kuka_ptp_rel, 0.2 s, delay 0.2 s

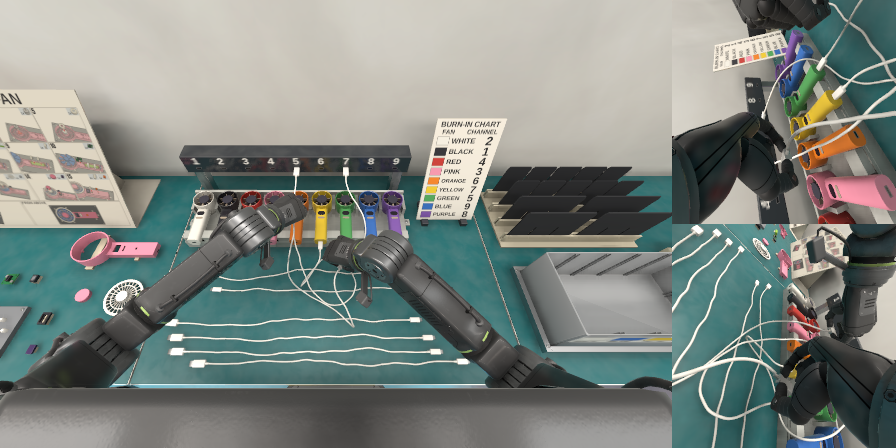R joints 11 20 -43 118 21 -72 -16, 399 -11 113, 18 -10 -98, 46 89 0, 2, tips 14 28 90, 17 48 91, 6 38 53, -8 36 47, -18 35 43. L joints 19 34 -43 115 10 -56 -22, 520 120 155, 60 31 -73, -45 89 1, 4, tips 14 -27 90, 16 -51 92, 6 -37 52, -8 -36 47, -19 -35 43. Torso joints 818. Base. Head 0 56. Camera 124 0 696, 56 0 -83, 0 -100 0

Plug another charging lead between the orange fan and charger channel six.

R: PTP_REL {A1 8.08, A2 -2.63, A3 -5.05, A4 -8.12, A5 7.26, A6 2.53, A7 -4.25}
R: GRIP(0.0)
L: PTP_REL {A1 8.04, A2 -2.67, A3 -3.97, A4 -9.43, A5 12.00, A6 4.31, A7 -10.62}
L: GRIP(0.0)
